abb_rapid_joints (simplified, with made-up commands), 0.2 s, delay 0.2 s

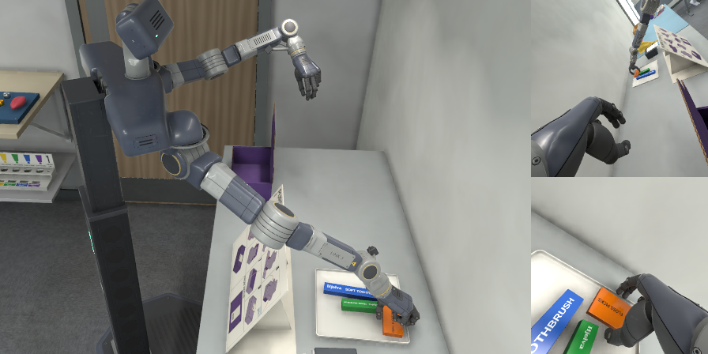R joints 61 74 -123 38 85 -21 31, 549 -607 825, 1 -1 -100, 81 -59 1, 64, tips 15 7 124, 23 87 126, 6 86 124, -10 40 66, -21 40 59. L joints 18 89 -49 28 98 -94 -79, 654 133 1165, 10 -17 -98, -1 98 -17, 29, tips 15 -25 124, 24 -69 125, 7 -69 125, -10 -40 66, -22 -40 59. Torso joints 651. Base. Camera -231 -1244 2001, 38 71 -60, 90 -44 4
T_ROB_R: MoveAbsJ [60.8,74.1,-123.5,38.2,85.3,-21.4,31.1], v10, fine, tool0;
T_ROB_R: g_MoveTo 64.0;
T_ROB_R: Set_thumb [14.6,7.1,124.0];
T_ROB_R: Set_index [23.4,86.7,125.6];
T_ROB_R: Set_middle [5.8,85.6,124.4];
T_ROB_R: Set_ring [-9.7,40.0,65.8];
T_ROB_R: Set_little [-21.1,39.6,59.1];
T_ROB_L: MoveAbsJ [17.6,89.0,-48.9,27.5,98.3,-93.8,-78.7], v10, fine, tool0;
T_ROB_L: g_MoveTo 29.2;
T_ROB_L: Set_thumb [15.1,-24.8,123.8];
T_ROB_L: Set_index [24.1,-68.9,125.2];
T_ROB_L: Set_middle [6.7,-69.1,124.9];
T_ROB_L: Set_ring [-9.7,-39.9,66.0];
T_ROB_L: Set_little [-21.6,-39.6,59.4];
Set_torso [650.8];
Set_base [0.0,0.0,0.0];

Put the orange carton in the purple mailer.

T_ROB_R: MoveAbsJ [60.7,73.8,-123.1,37.9,85.9,-21.9,30.1], v20, fine, tool0;
T_ROB_R: g_MoveTo 52.5;
T_ROB_R: Set_thumb [14.6,14.3,124.5];
T_ROB_R: Set_index [23.4,81.2,125.6];
T_ROB_R: Set_middle [6.1,80.7,125.4];
T_ROB_R: Set_ring [-9.7,39.9,65.3];
T_ROB_R: Set_little [-21.7,39.6,58.4];
T_ROB_L: MoveAbsJ [17.4,89.2,-48.9,27.2,98.3,-93.8,-78.7], v10, fine, tool0;
T_ROB_L: g_MoveTo 28.9;
T_ROB_L: Set_thumb [15.2,-24.3,124.0];
T_ROB_L: Set_index [24.0,-68.6,125.1];
T_ROB_L: Set_middle [6.6,-69.1,124.9];
T_ROB_L: Set_ring [-9.8,-39.9,66.0];
T_ROB_L: Set_little [-21.4,-39.6,59.6];
Set_base [0.1,0.0,0.0];
